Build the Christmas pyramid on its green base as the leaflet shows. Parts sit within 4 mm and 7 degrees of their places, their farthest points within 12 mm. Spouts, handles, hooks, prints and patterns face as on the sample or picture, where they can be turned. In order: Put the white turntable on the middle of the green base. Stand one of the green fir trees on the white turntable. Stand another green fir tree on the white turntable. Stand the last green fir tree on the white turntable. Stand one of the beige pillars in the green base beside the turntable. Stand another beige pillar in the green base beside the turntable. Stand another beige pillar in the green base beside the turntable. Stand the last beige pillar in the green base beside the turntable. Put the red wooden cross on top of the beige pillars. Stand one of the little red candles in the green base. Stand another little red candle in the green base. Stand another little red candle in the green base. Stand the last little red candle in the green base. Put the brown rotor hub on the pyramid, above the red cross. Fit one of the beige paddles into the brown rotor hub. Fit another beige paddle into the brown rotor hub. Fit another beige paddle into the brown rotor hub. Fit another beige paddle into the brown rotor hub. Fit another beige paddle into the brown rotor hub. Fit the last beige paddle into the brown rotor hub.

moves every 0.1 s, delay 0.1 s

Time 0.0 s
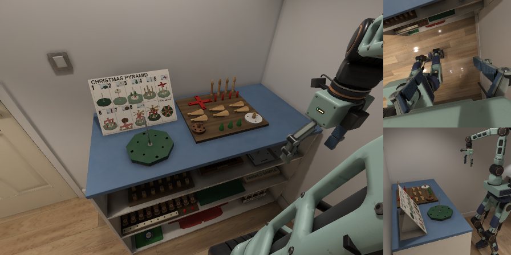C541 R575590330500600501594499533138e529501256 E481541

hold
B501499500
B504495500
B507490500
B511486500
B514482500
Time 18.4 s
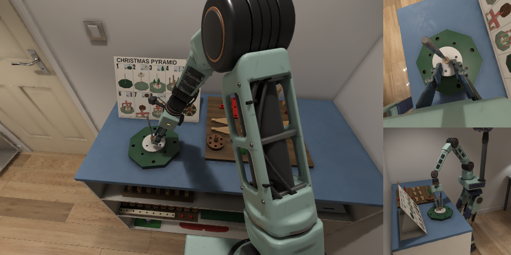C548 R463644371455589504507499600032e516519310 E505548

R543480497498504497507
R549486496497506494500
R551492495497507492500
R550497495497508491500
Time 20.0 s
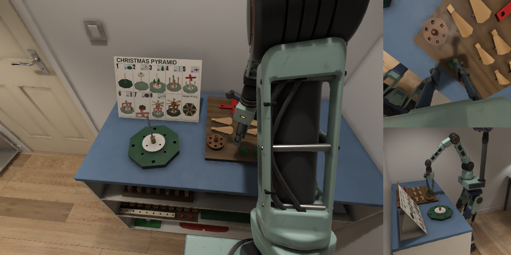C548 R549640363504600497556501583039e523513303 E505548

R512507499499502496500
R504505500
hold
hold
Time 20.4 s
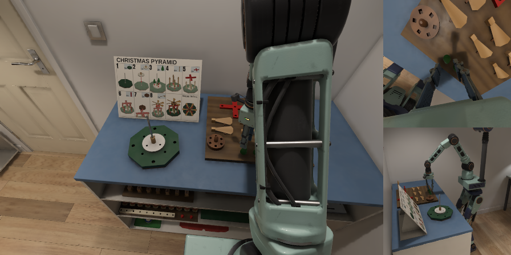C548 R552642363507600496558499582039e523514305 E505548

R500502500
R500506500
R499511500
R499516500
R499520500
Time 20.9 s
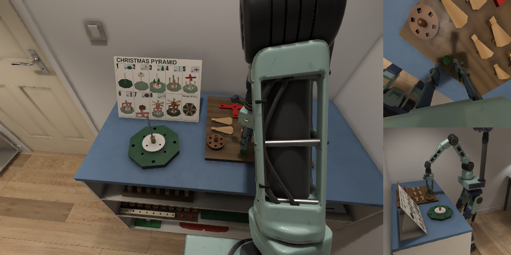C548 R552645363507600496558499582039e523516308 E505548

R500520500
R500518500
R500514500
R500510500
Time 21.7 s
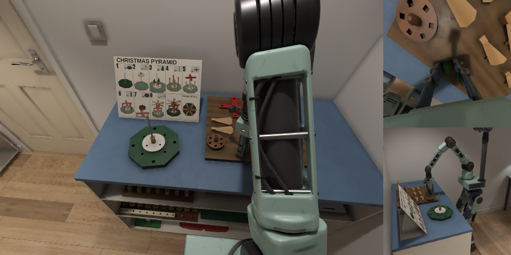C548 R551656363507600496558499582039e523521313 E505548

R500500500499500500461
hold
hold
hold
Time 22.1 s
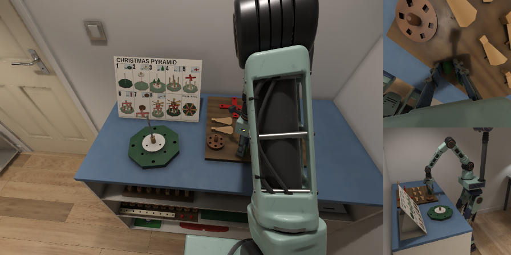C548 R551656363507600495558500582028e523521313 E505548

hold
hold
hold
hold
R500495500
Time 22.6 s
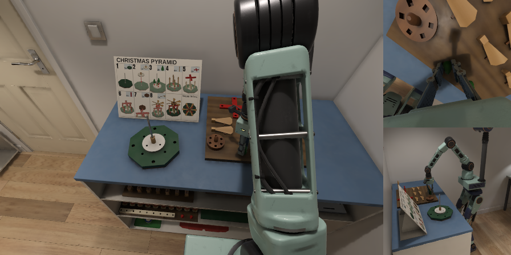C548 R551656363507600495558500582027e523521314 E505548

R499488501
R493480503500501500500
R486476506500503500500
R473475511500506500500e484494489
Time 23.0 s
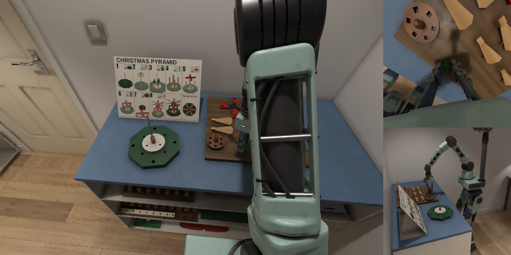C548 R548648365507600495559500581027e521518309 E505548

R462477516500508500500e479497492
R457479518500509500500e478500494
R454480519500510500500
R455481518500510500500
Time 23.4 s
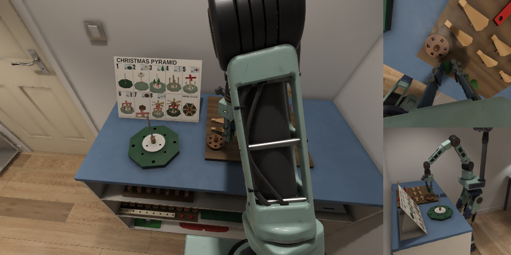C548 R531638372506600494570500572027e512517306 E505548

R453482518500511501500
R452486516500511501500
R452489514500511500500
R450493513501511500500
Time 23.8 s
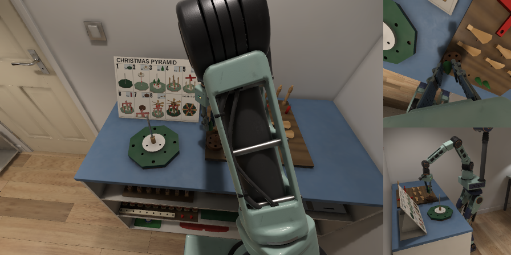C548 R509632379506600493581500559027e504521306 E505548

R448496511501512501500e476513502
R448501508500512501500
R448504505500512500500
R448508503500512500500
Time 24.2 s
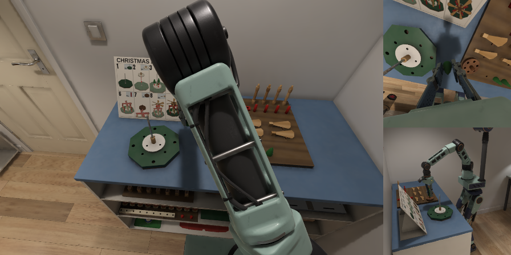C548 R486631382504600492590500543027e493527308 E505548

R449512501501512501500
R451516499501512501500
R453517498501512500500
R457518498500511500500
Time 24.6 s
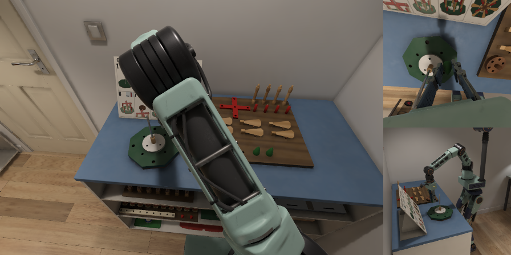C548 R464637382503600492597499526027e484536309 E505548

R465518498500508501500
R479515498500505501500e488514500
R490510499501503501500
hold
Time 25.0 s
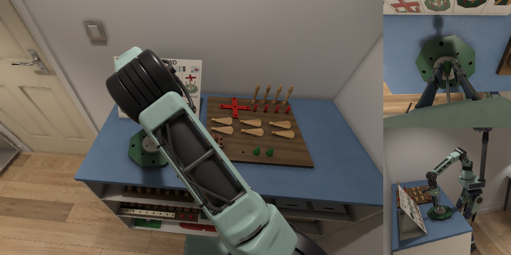C548 R454644381502600492599500517027e479542309 E505548

R500501500500500500500
hold
hold
R500501500
R500502500
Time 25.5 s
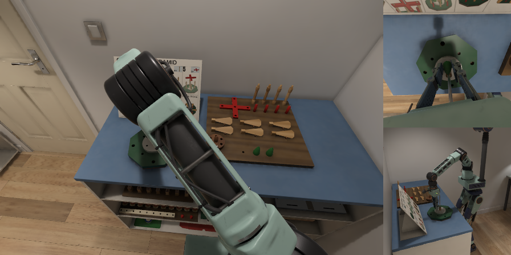C548 R454644381502600492599500517027e478542309 E505548

R499504500
R499505500499500501500
R499505500
R500505500
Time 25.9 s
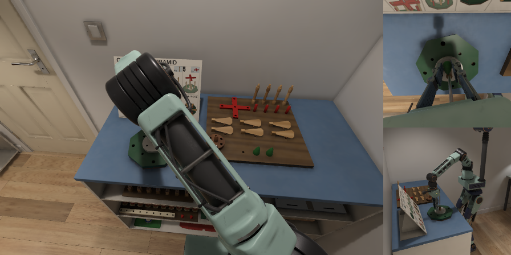C548 R453646381501600491599501517027e478544310 E505548

R499505499
R499505499
R500505500
R500506500
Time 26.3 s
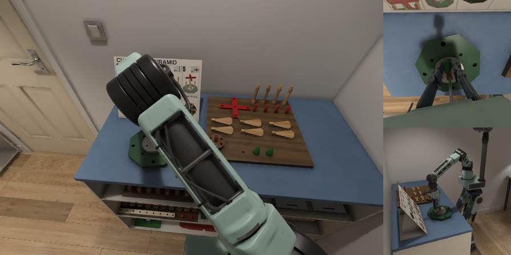C548 R453648381501600491599501517027e478544310 E505548

R500506500
R500505500
hold
hold
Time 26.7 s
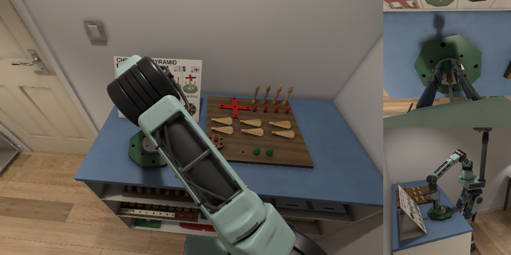C548 R453650381501600491599501517027e478545311 E505548

hold
R500500500500500500510
hold
hold
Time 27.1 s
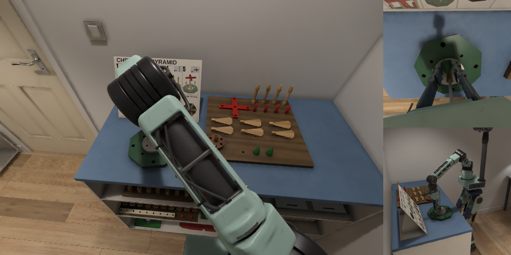C548 R453650381501600491599501517029e478545311 E505548

hold
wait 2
R499497504
R498492509
R497485518
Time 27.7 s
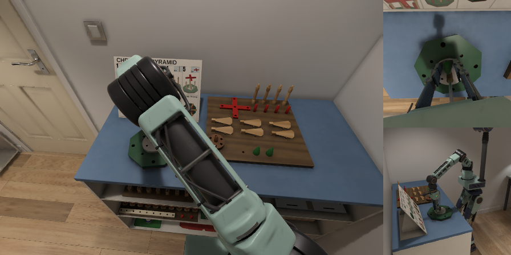C548 R453649382501600491599501517037e478546312 E505548

R497480524
R505480524500498500500
R514482517500497500503
R529487507500495500500
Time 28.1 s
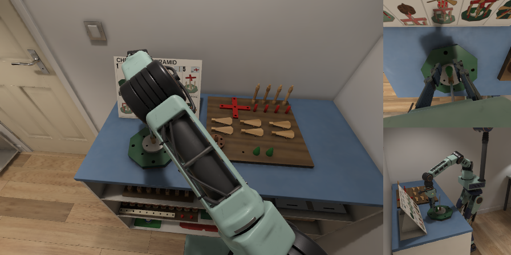C548 R454641391501600491598500519037e482550317 E505548

R542492498500492500500
R548496491500491501500
R551498487500491500500e514471489
R552500485500491499500e514474489
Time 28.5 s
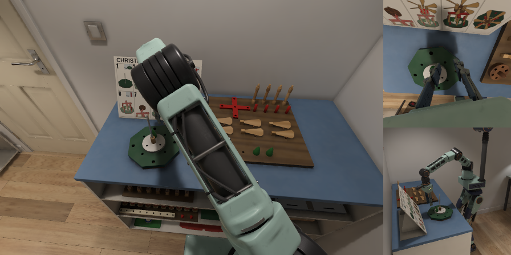C548 R472638390501600491595501530040e489538314 E505548

R552500485500491499500e517477491
R553500486500491500500e520479493
R553500486500491500500
R553500485500491499500
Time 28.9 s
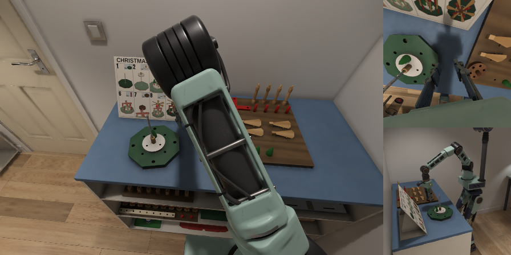C548 R495638383502600492590501543040e498527311 E505548

R551500485499491499500
R553500486499491499500
R552500486500491499500
R551500486500491499500e520490497
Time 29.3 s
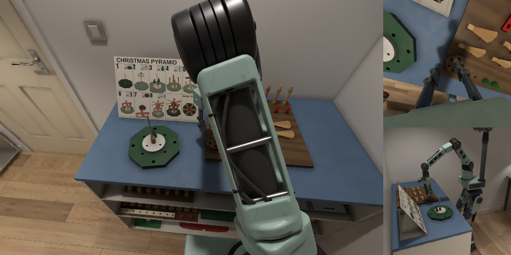C548 R518639377504600493583501555040e508521309 E505548

R551500485500491499500e519492498
R552501486499491500500e521492499
R553500486500491500500e524493499
R553500486500491499500e524494499
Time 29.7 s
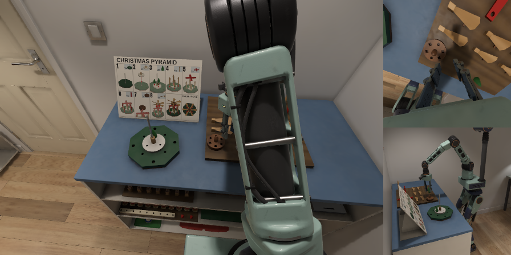C548 R541639371505600493575501566040e518518308 E505548

R552500486500490499500e523496499
R551501486500491500500
R550501486500491500500
R546502487500492499500
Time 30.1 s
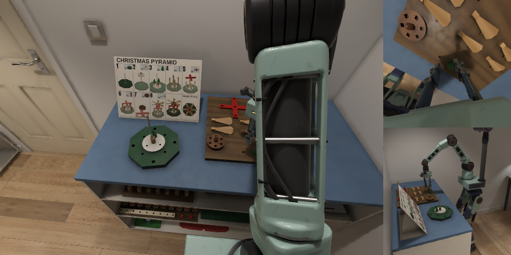C548 R564639365506600495565500576040e529516308 E505548

R538505490500493499500
R524507494
R513507497500498499500
R505504499
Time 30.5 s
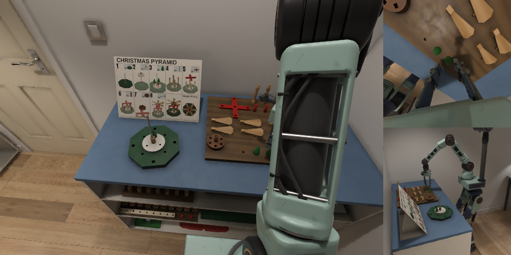C548 R578641362507600495558500581040e535517309 E505548

hold
R499500500500500500500
R499500500
R500501500
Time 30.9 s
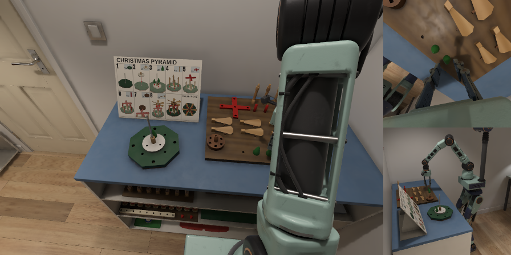C548 R579642361507600495558500582040e535517309 E505548

R500504500
R500509500
R500516499
R500521499
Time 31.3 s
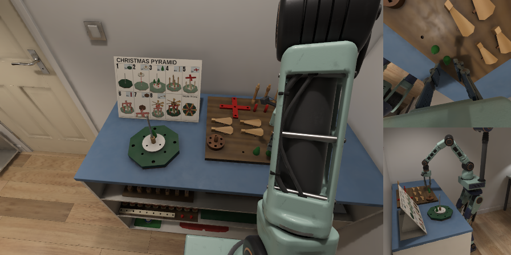C548 R579645361507600495558500582040e536518311 E505548

R500523499e501511513
R500522499e500511512
R500516500
R500509500
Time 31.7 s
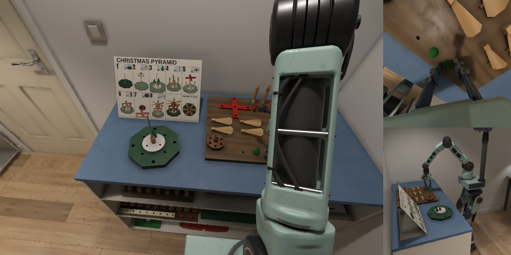C548 R579654361507600495558500582040e537523316 E505548

R500504500
hold
hold
R500499500500500500460
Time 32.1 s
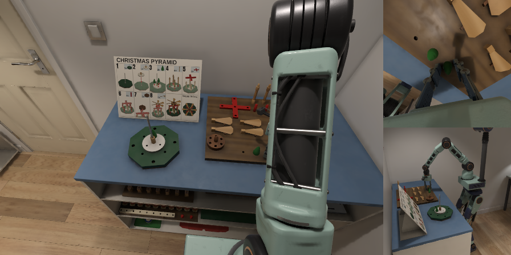C548 R579656361507600495558500582040e537523317 E505548

hold
hold
hold
hold
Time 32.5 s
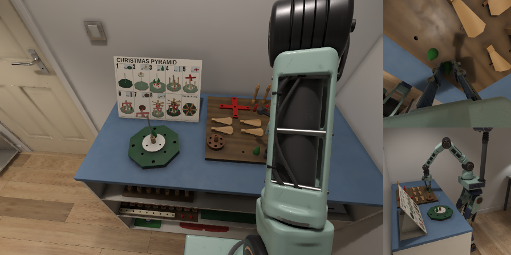C548 R579656361507600495558500582027e537523317 E505548

hold
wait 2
R500495500
R499487500
R497476500
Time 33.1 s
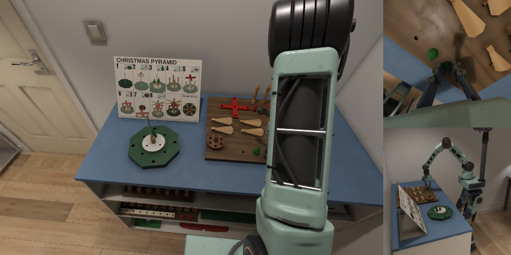C548 R579654361507600495558500582026e536522315 E505548

R492467501500499500500
R479463501500496500500
R463465502499493500500
R451470502499492500500
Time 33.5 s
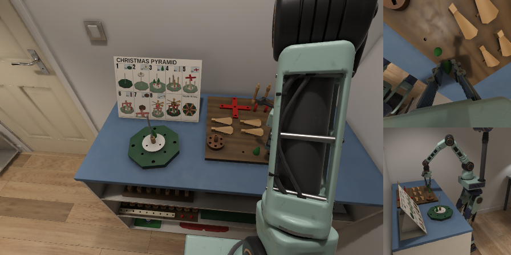C548 R572640361507600496554499584026e531513305 E505548

R444476502499491501500
R442479502499490501500e480489479
R442479503500490501500
R441479503500490501500
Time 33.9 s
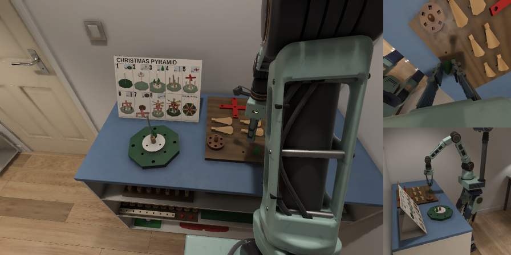C548 R547629362508600497541500591026e522508294 E505548

R443479503500490501500
R441479503500490500500
R440479503499490500500
R441479503499490501500
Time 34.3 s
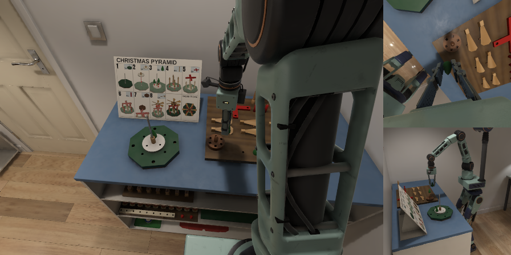C548 R522620363509600498527500596026e517506288 E505548

R441479503500490501500
R442479503500490501500e484502496
R440478503500490501500
R441480503500490501500
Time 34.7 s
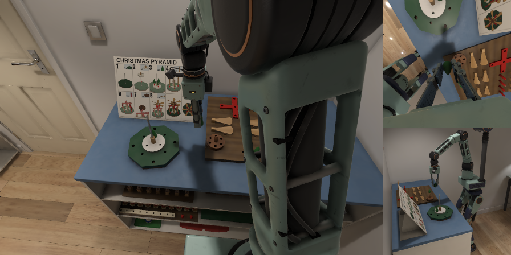C548 R496610364508600499512500599026e511507287 E505548

R442480502500490500500
R441480502500490500500
R441483503500490501500
R442491503500490501500
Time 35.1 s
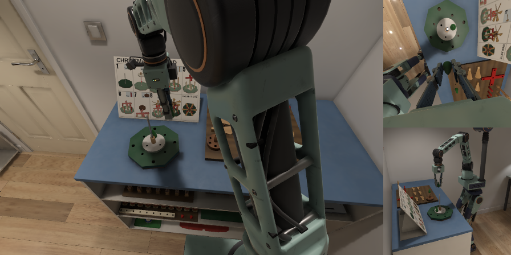C548 R470601365509600500497500600026e502511290 E505548

R445501503500491501500e472519511
R457515502500493501500
R471528501500495501500
R484544500500497501500
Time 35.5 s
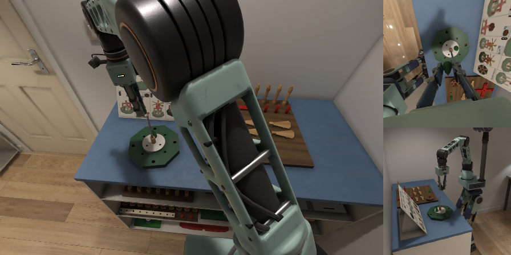C548 R449603365509600501485501599026e492519295 E505548

R494555500
R499560500
R501560500
R501552500
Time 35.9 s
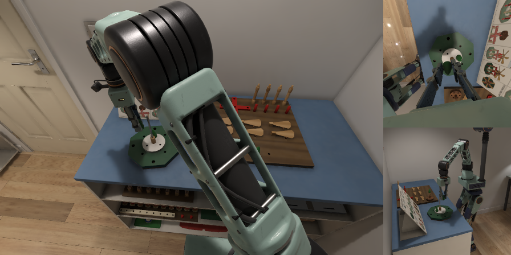C548 R446627366508600500483501599026e487526300 E505548

R501541500501500500500
R501527500
R501516499e494506501
R500507500
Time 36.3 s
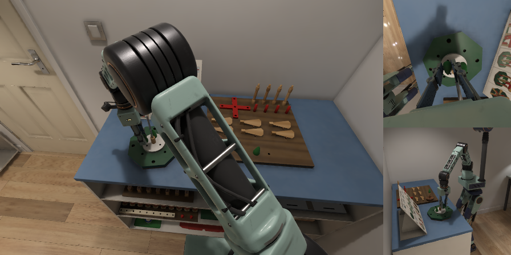C548 R446644366508600501483500599026e483531303 E505548

R500501500
hold
hold
R500500500
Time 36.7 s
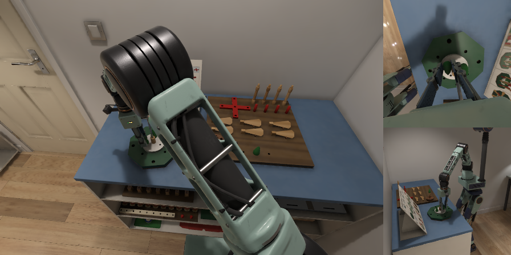C548 R446644366508600501483500599026e483531302 E505548

R500501500
R500503501
R500504501
R500505501
R500505501501500499500
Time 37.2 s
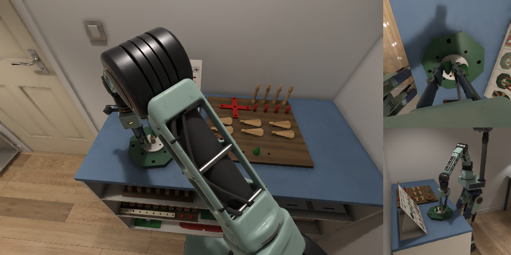C548 R446646366508600501483500599026e483532303 E505548

R500505501
R500505500
R500505500
R500505500
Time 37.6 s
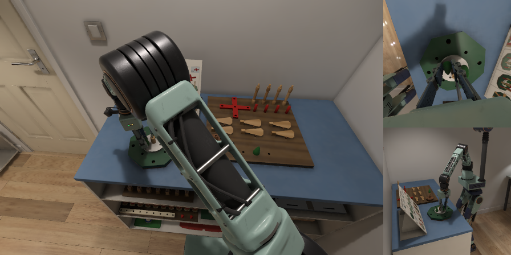C548 R446648366509600502483499599026e482533303 E505548

R500505500
R501504500
R501503500
R500502500
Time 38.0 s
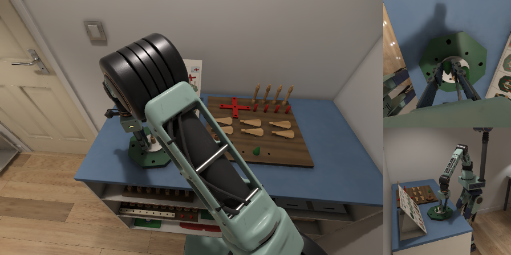C548 R446650366509600502483499599026e482533304 E505548

hold
hold
hold
R500500500500500500510
hold
